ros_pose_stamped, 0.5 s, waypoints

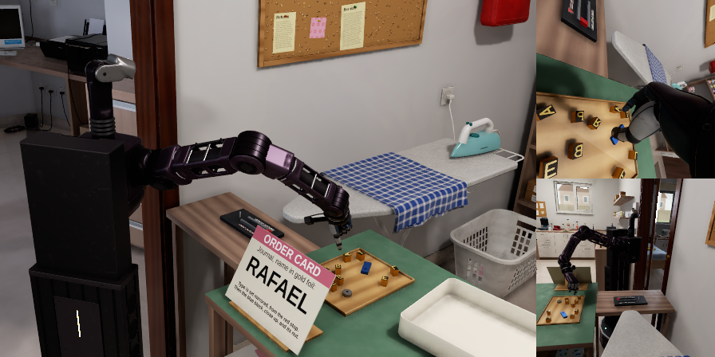R 161 -647 959, 5 -24 -97, 98 19 0, 19, tips 13 17 104, 13 61 106, 5 36 63, -9 34 56, -18 33 50. Base. Camera -1348 -766 1805, 89 20 -40, 23 -97 3
pose: {position: {x: 0.1605, y: -0.6470, z: 0.9587}, orientation: {x: 0.632, y: 0.765, z: -0.077, w: 0.095}}
gripper: {position: 0.0194}
thumb: {thumb_x: 0.0126, thumb_y: 0.0168, thumb_z: 0.1043}
index: {index_x: 0.0126, index_y: 0.0611, index_z: 0.1055}
middle: {middle_x: 0.0051, middle_y: 0.0364, middle_z: 0.0625}
ring: {ring_x: -0.0085, ring_y: 0.0337, ring_z: 0.0559}
little: {little_x: -0.0183, little_y: 0.0327, little_z: 0.0503}
base: {forward: 0.0000, left: 0.0000, turn_left: 0.000}

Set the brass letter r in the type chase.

pose: {position: {x: 0.1601, y: -0.6479, z: 0.9488}, orientation: {x: 0.632, y: 0.765, z: -0.079, w: 0.095}}
gripper: {position: 0.0195}
thumb: {thumb_x: 0.0127, thumb_y: 0.0168, thumb_z: 0.1043}
index: {index_x: 0.0125, index_y: 0.0613, index_z: 0.1055}
middle: {middle_x: 0.0045, middle_y: 0.0364, middle_z: 0.0623}
ring: {ring_x: -0.0086, ring_y: 0.0345, ring_z: 0.0554}
little: {little_x: -0.0180, little_y: 0.0322, little_z: 0.0498}
base: {forward: 0.0001, left: -0.0001, turn_left: 0.000}
